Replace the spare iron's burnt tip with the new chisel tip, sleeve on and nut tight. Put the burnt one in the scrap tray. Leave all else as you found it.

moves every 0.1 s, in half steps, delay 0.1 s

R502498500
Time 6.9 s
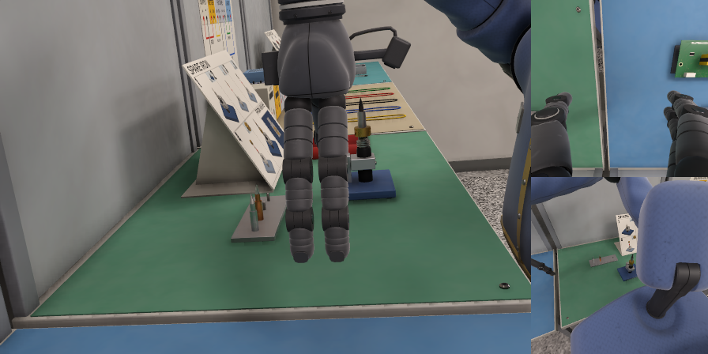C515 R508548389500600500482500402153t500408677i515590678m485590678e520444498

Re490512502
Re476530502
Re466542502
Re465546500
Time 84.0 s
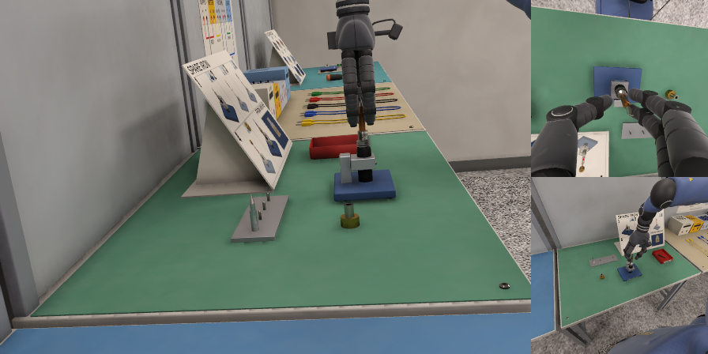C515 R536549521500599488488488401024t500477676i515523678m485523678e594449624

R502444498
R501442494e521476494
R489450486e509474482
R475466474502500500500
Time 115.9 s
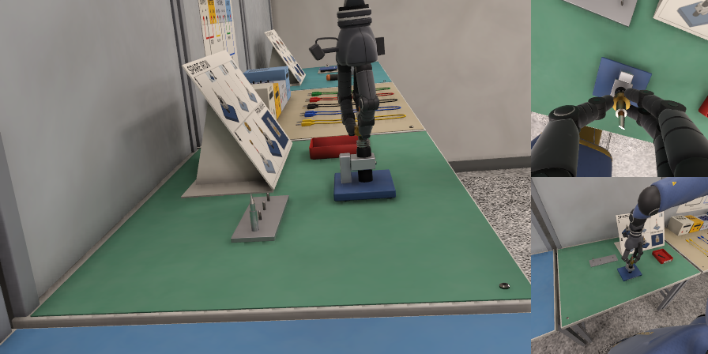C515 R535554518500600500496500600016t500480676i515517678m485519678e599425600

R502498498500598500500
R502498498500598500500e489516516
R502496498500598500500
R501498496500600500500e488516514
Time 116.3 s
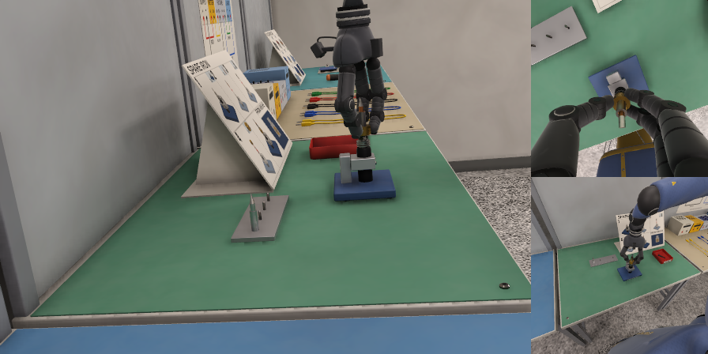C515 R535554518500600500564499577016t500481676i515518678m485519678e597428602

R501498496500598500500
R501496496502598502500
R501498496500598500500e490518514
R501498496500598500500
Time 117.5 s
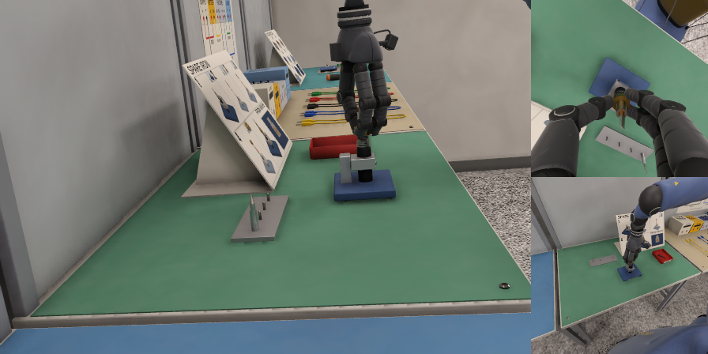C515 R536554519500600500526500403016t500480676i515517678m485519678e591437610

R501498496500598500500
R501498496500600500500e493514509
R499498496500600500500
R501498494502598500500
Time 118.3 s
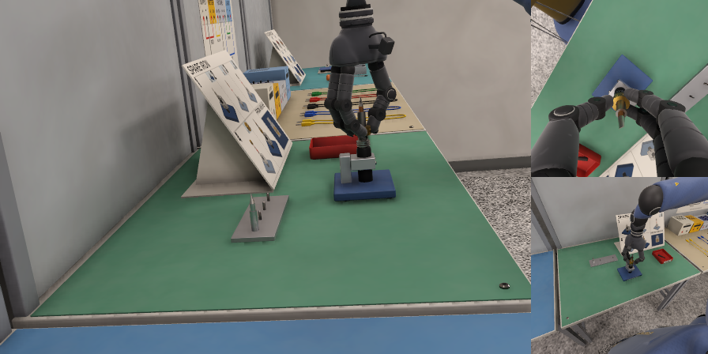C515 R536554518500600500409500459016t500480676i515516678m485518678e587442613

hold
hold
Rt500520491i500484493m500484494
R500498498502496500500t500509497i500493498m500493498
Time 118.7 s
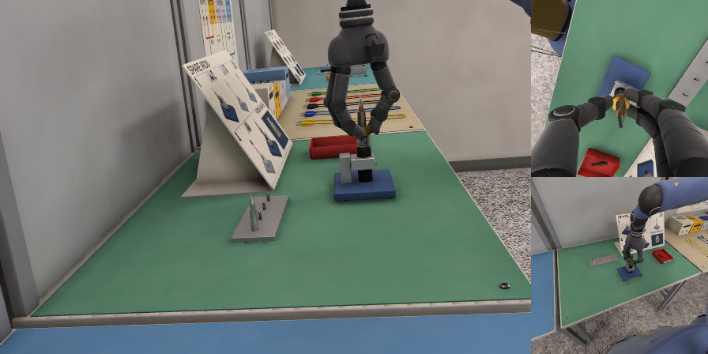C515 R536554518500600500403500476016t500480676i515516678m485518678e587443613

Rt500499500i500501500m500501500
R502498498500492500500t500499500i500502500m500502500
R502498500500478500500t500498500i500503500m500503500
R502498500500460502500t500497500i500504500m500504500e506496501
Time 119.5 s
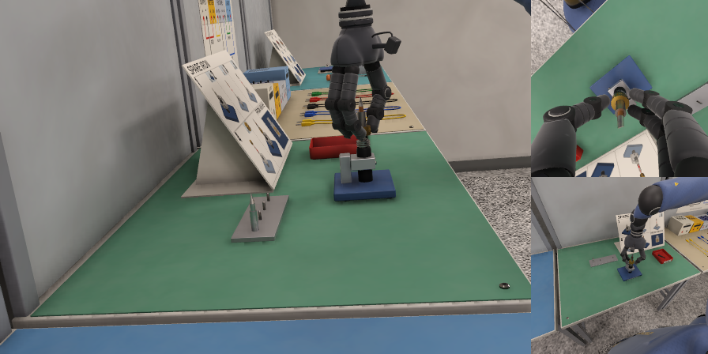C515 R536554519500600500432500427032t500472677i515526678m485526678e588441612

R500498498500402500500
R500498498500400500500e509488494
R500498498500400500500
R499496496500402500500e509488494
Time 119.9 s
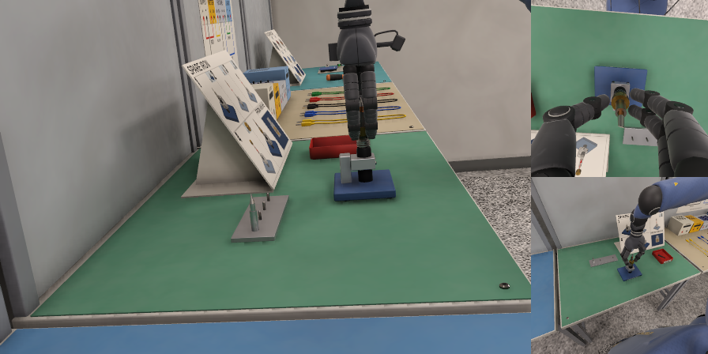C515 R536555519500600500498500400032t500472677i515527678m485526678e590439611

R498498498500400500500
R500498498500402500500e509488492
R499498496500402500500
R501498496500402502500e509486492
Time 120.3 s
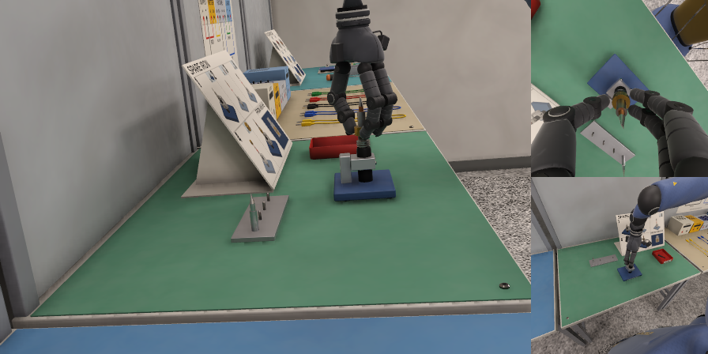C515 R535554519501600500565500424032t500472677i515527678m485526678e591436609

R501498496500402500500
R501498496500402500500e509488492
R499498496500400500500
R501498496500402500500e509488492
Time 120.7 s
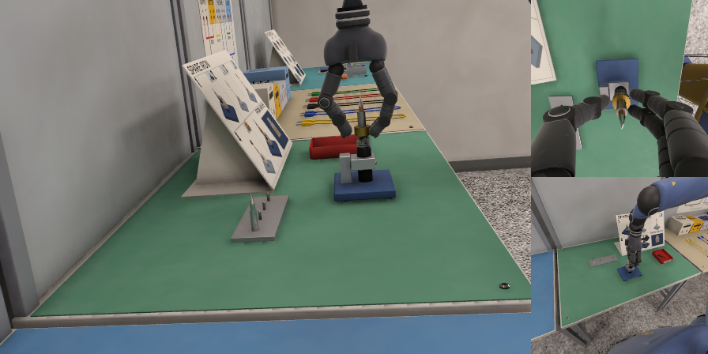C515 R535555518501600500599500487032t500472677i515526678m485526678e593433606

R501496494498402500500
R503498495498402500500e511486492
R504498497500402502500
R503498495500402502500
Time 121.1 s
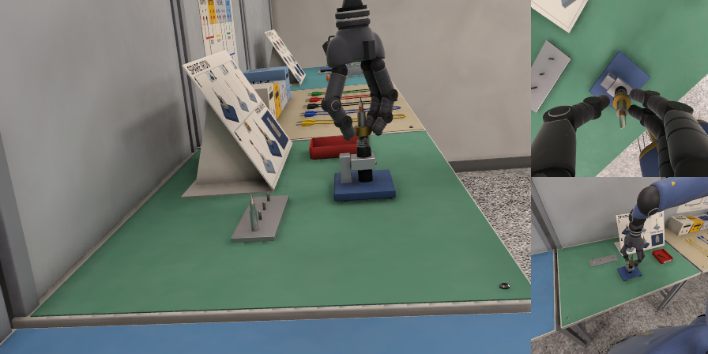C515 R535555518501600500583499555032t500472677i515526678m485526678e595430604

R501498496500402500500e511490492
R502498498500402500500
R504496497500400500500e515486491
R504496497500402500500
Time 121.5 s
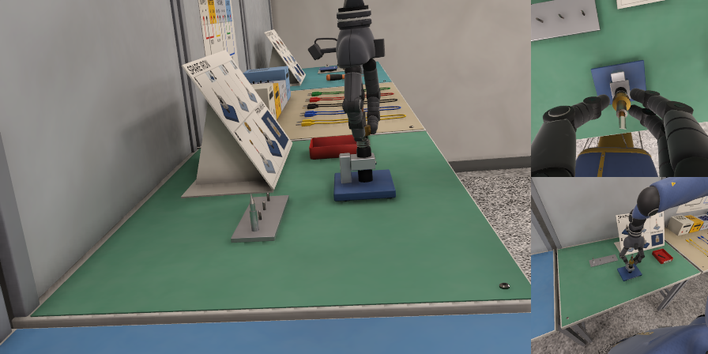C515 R535555518500600501525499597032t500472677i515526678m485526678e597427601

R504498497500402500500e511486492
R504500497500400500500
R504498497498402500500e513488492
R502498500500404500500
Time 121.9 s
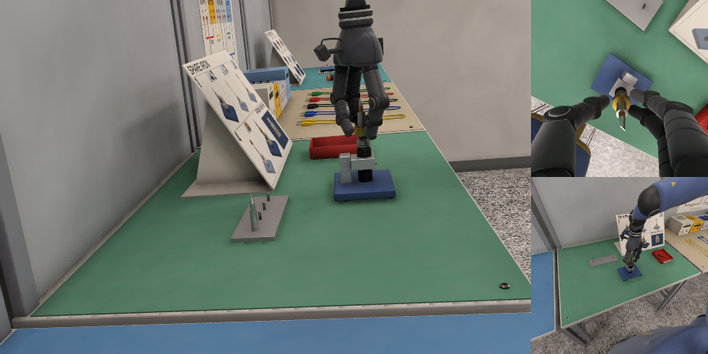C515 R536555517500600501454499589032t500472677i515526678m485526678e600423598

R502496500500406500500
R502496500500416500500e511490494
R502498500500436500500
R502498498500468500500
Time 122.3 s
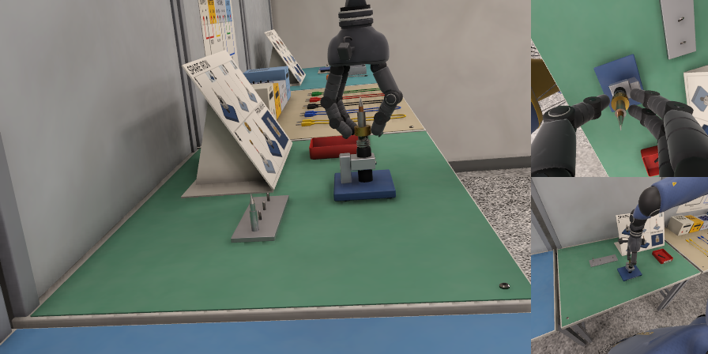C515 R536554518500600500410499543032t500472677i515526678m485526678e602421596

hold
R502498498
hold
Rt500505500i500494500m500495500
R502498498500502500500
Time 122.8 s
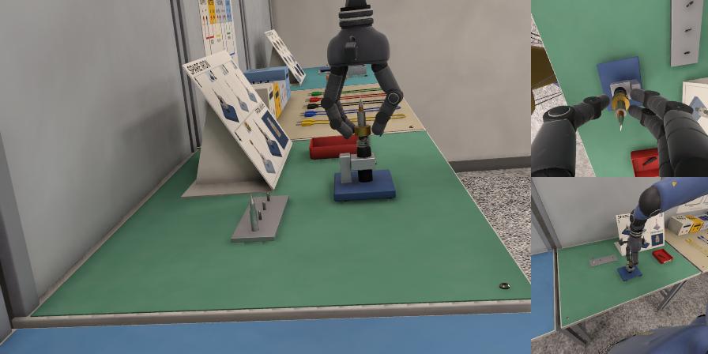C515 R536554518500600500407500536032t500472677i515526678m485526678e603420596

R502498498500504500500t500505500i500494500m500495500
Rt500505500i500494500m500495500
R502498498500502500500t500501500i500494500m500495500
R502498498500502500500t500499500i500494500m500495500
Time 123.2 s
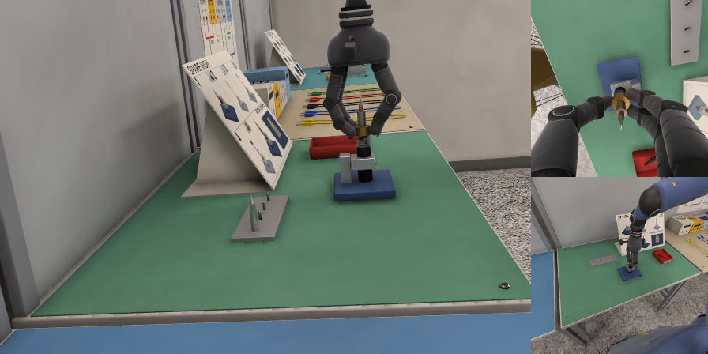C515 R536554518500600500407500537020t500478677i515519679m485520678e603420596

R502498498500512500500t500508497i500494497m500494498
R501498496500528500500t500518493i500488495m500489495
R501498496502550500500t500526489i500482492m500483492e492508503
R501498496502574500500
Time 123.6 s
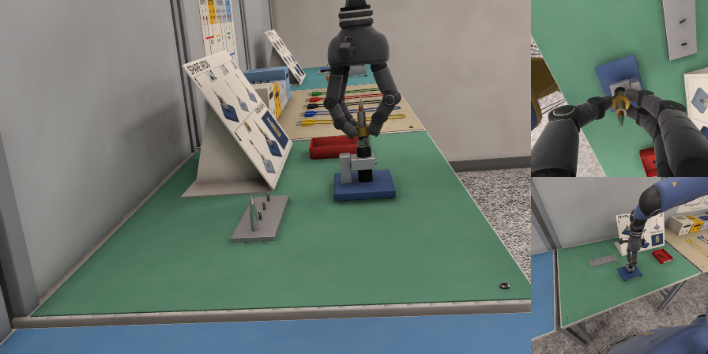C515 R536555518500600500414500550017t500479676i515517678m485519678e602421597

R499498496500592500500m500482493e488514514
R499496496500598500500i500482492
R499496496500600500500e487516516
R499498496500598500500
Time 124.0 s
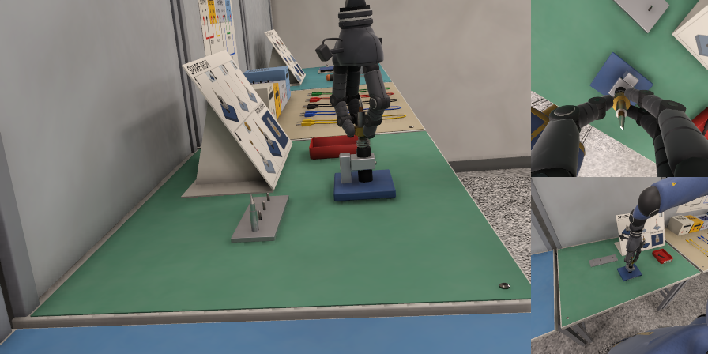C515 R536555518500600500463500593016t500480676i515517678m485519678e600423598

R499496496500600500500e489516516
R499496496500598500500
R500498498502598500500e488516514
R500498498500598500500
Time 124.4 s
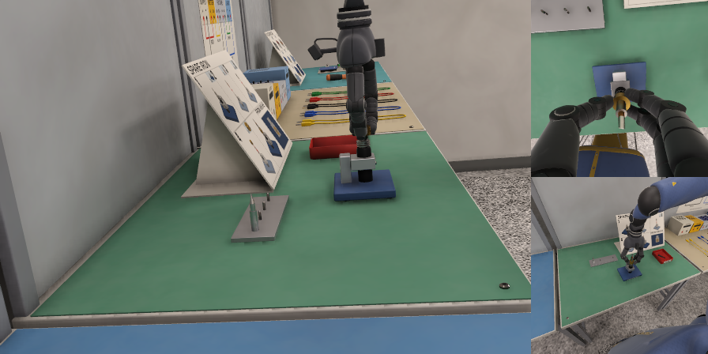C515 R535555518500600500534500594016t500480676i515518678m485519678e598426601

R500496498500598500500e490516514
R500498498500598500500
R501498496502598500500
R502496498502598500500e490516514
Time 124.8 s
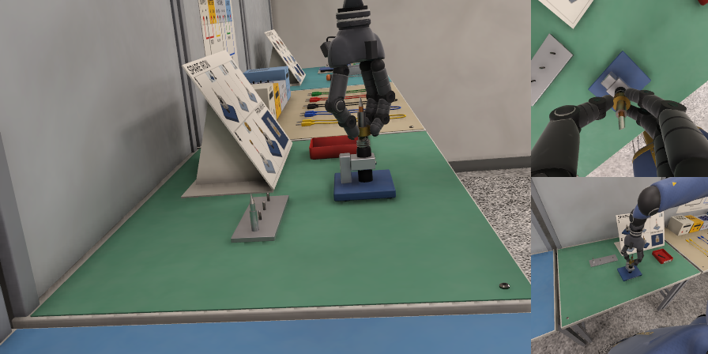C515 R535555518500600500588500547016t500480676i515518678m485519678e595430604

R502498498500598500500
R502498498500600502500e494516515
R502496498500598500500
R501496496500598500500e491514510
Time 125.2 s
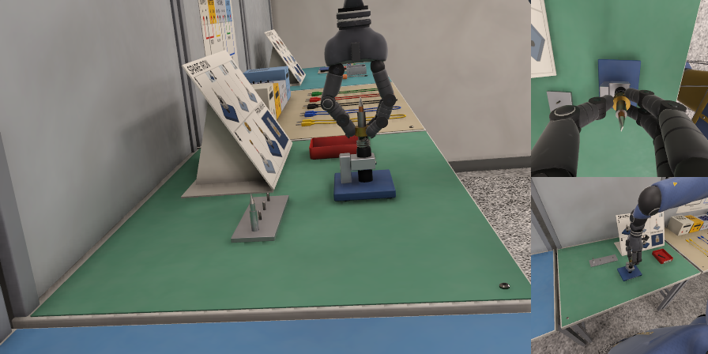C515 R535555519500600500597500476016t500480676i515518678m485519678e593433607

R502498498500598500500
R501498496502598500500e492514512
R501498496500598500500
R501496496500598500500e492514512
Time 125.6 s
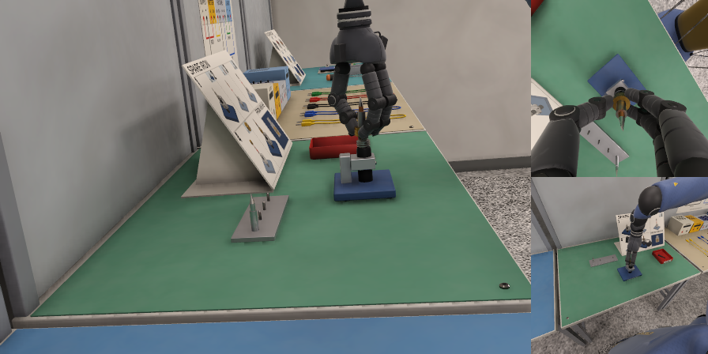C515 R535555519500600500557500418016t500480676i515518678m485519678e592436609

R501496496500600500500
R501498496502598500500e491514510
R501498496500598500500
R501496496500598500500e491514510
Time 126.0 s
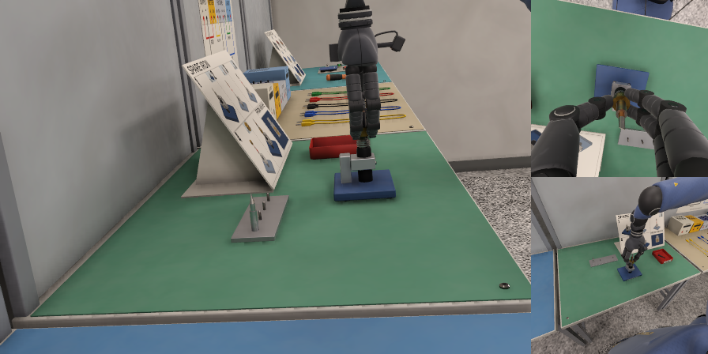C515 R536555519500600500488500401016t500480676i515517678m485518678e590438610

R501496496500598500500
R501498496502598500500e491512508
R501498496500598500500
R501496496500590500500e495512507
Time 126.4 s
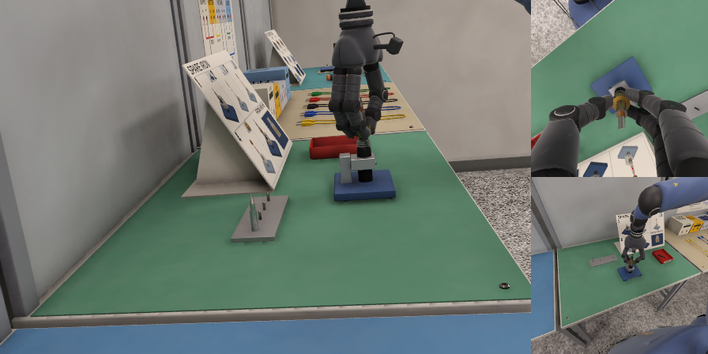C515 R536555519500600500426501433016t500480676i515517678m485518678e588441612

R501498496500580500500
R501498496502552500500
hold
hold
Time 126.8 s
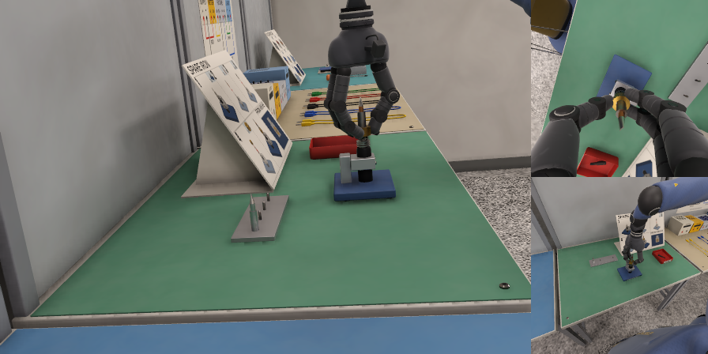C515 R536555518500600501403500475016t500480676i515517678m485519678e587443613

Rt500520492i500484494m500484494
R502498498500498500500t500508497i500493498m500493498
R502496498500496500500t500499500i500501500m500501500
R502498498500494500500t500498500i500502500m500502500
R502498498500480500500t500497500i500503500m500503500
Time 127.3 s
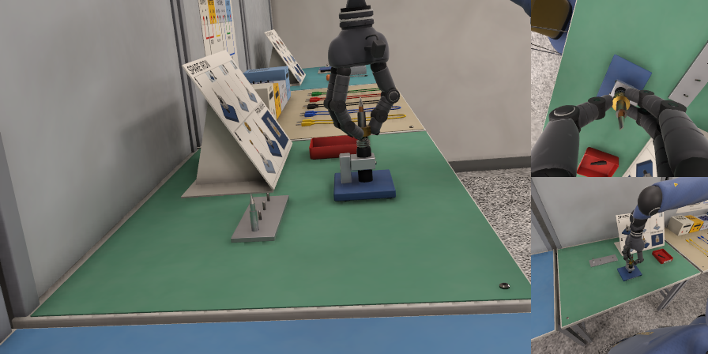C515 R536555518500600501404500474018t500479676i515518678m485519678e587443613

R502498498500460500500t500497500i500503500m500504500e506496501
R500498498500434500500t500495500i500506500m500506500
R500498500500414500500t500497500m500504500e508492499
R500498500500404500500t500498500
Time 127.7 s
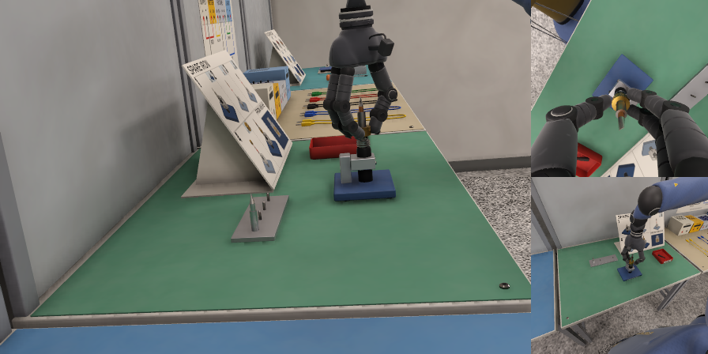C515 R536555518500600500415500447026t500475677i515522678m485524678e587442612

R500496498500402500500e510490498
R500498498500402500500
R500498498500400500500e510488496
R500498498500400500500
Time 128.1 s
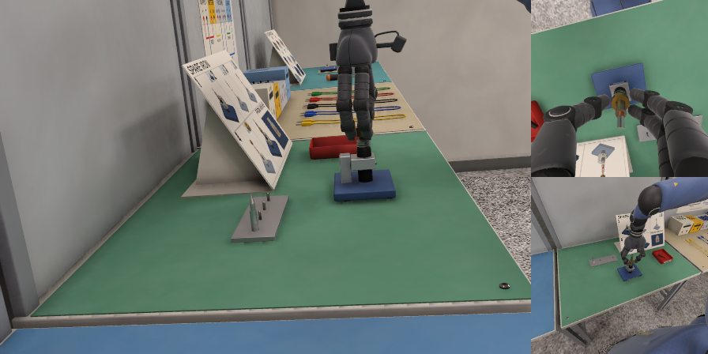C515 R536555519500600500471501404031t500473677i515526678m485526678e589440611

R499496496500402502500e510488496
R498498498500404500500
R500498498500402500500e510490496
R499498496498402500500
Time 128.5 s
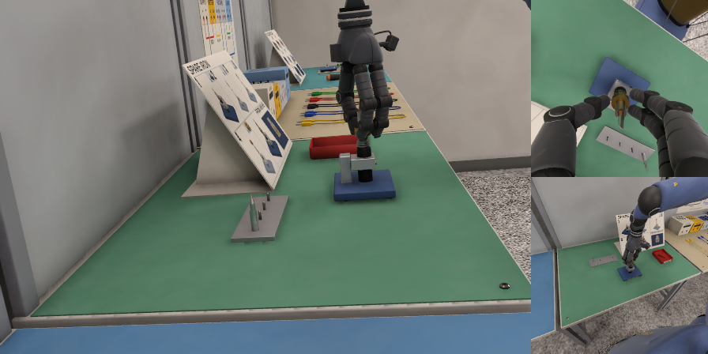C515 R535555519500600501542501409031t500473677i515526678m485526678e591437609

R501498496500402500500e511486494
R499498496500400500500
R501496494500400500500e509486490
R501498496500402500500
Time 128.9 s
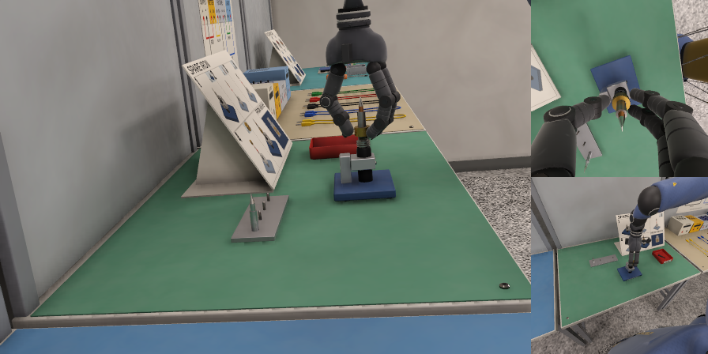C515 R535555519500600500592500460031t500473677i515526678m485526678e592434607

R501498496500402502500e511486492
R501498496498400500500
R503496495500400500500e511488492
R501498496500402500500
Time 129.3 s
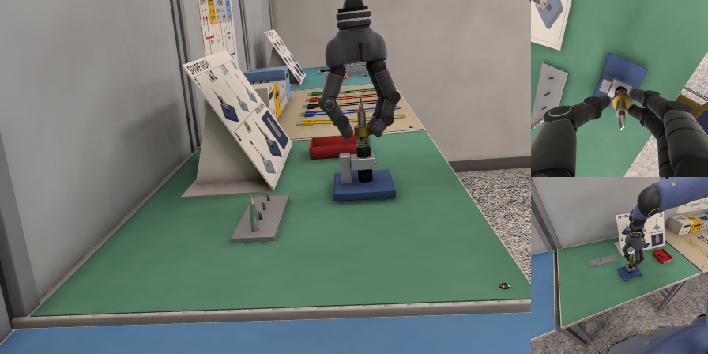C515 R535555518500600500595500532031t500473677i515526678m485526678e594431605

R501498496500402500500e510486490
R501498496498402500500
R504498497498402500500e513486492
R504498497500402500500
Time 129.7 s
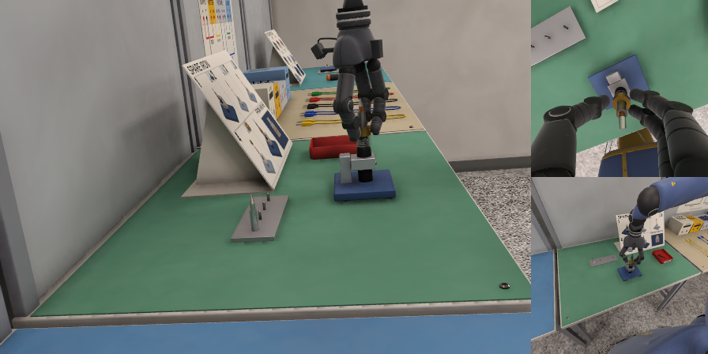C515 R535555518500600500550500587031t500473677i515526678m485526678e596428602

R504496497500402502500
R504498497500402500500e511488492
R504498499500402500500
R504498497500400500500e512486490
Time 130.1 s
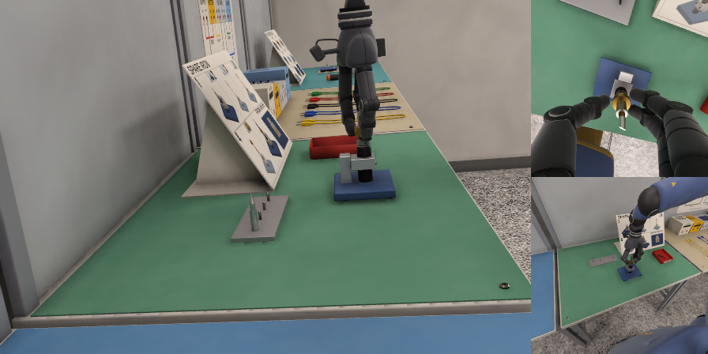C515 R536555518500600500480500598031t500473677i515526678m485526678e599425600

R504498497498400500500
R502498500500406500500e513488492
R502498500500416500500
R502496498500438500500
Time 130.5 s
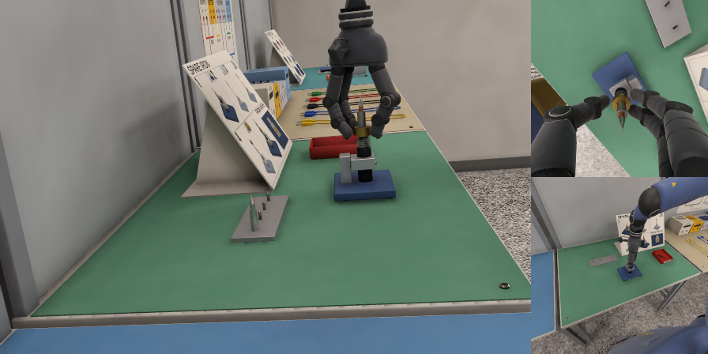C515 R536555518500600500421500561031t500473677i515526678m485526678e601422597

R502498498500468500500
hold
hold
hold
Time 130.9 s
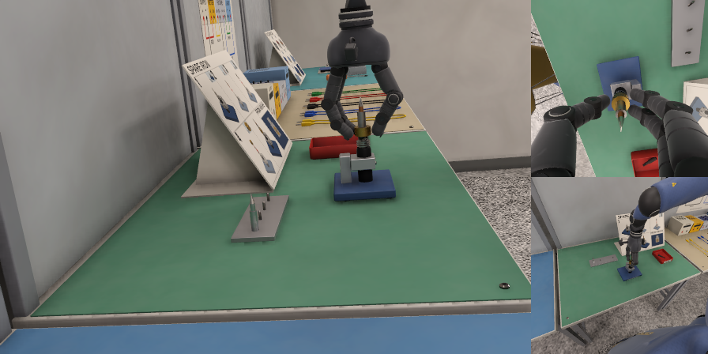C515 R536555518500600500406500535031t500473677i515526678m485526678e602421596

R502496498500502500500t500505500i500494500m500495500
hold
R502496498500504500500t500505500m500495500
Rt500505500i500494500m500494500
R499498496500504500500t500501500i500494500m500495500
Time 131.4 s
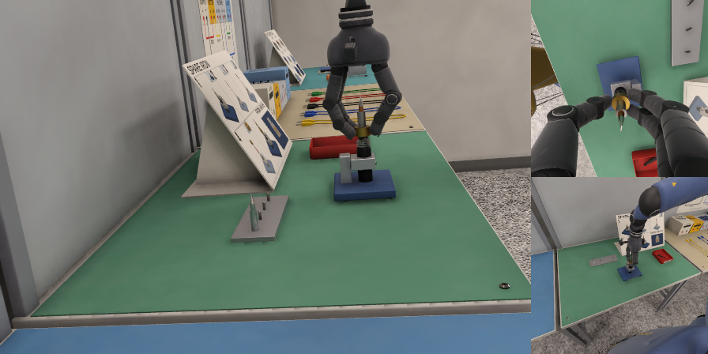C515 R536555518500600500407500537022t500477677i515521678m485522678e602421596

R499498496500506500500i500498500m500499500e500498498
R501498496500520500500t500510496i500494497m500493497
R501498496500540500500t500520492i500488495m500487495
R501498496500566500500t500526488i500483492m500481492
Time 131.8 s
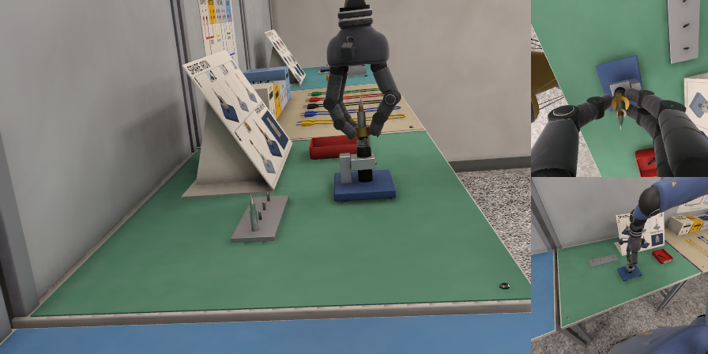C515 R536554518500600500410500544019t500478677i515518679m485520679e602421596

R499496496502588500500t500524489i500483493m500481492e490512512
R499496496502596500500i500482493m500480492
R499496496500598502500i500483493e488514514
R500496498500600502500
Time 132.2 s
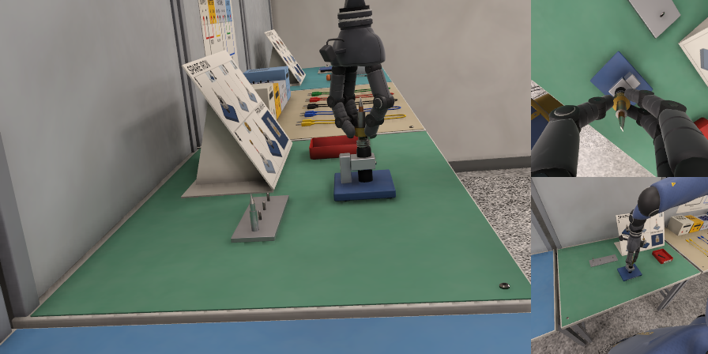C515 R536555518501600500449500586016t500480676i515517678m485519678e600423598

R499496496500600500500
R499496496500598500500e488518514
R500496498500598500500
R499496496500600500500e490516512
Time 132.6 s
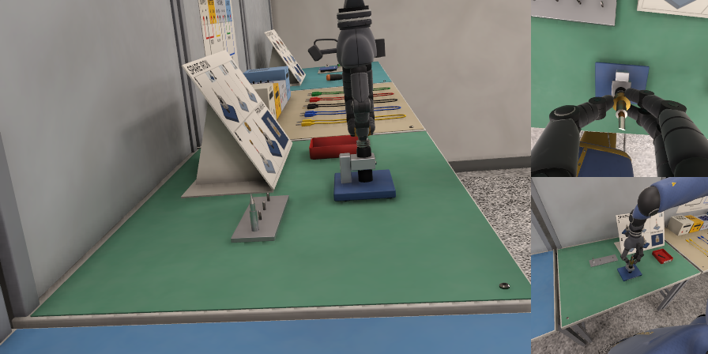C515 R535555518500600500519500598016t500480676i515517678m485519678e597426601

R500496498500600500500
R502496498502600500500e490516512
R502496498500598500500
R501496496500598500500e490516514
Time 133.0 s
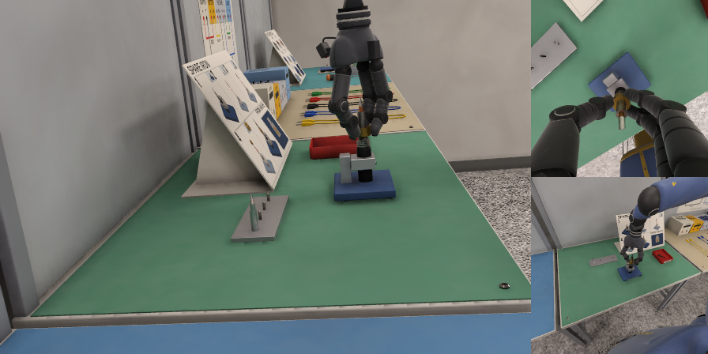C515 R535555518500600500580500559016t500480676i515518678m485519678e595430604

R502496498500600500500
R501496496502600500500e490514512
R501496496500598500500
R501496496500598500500e492516514
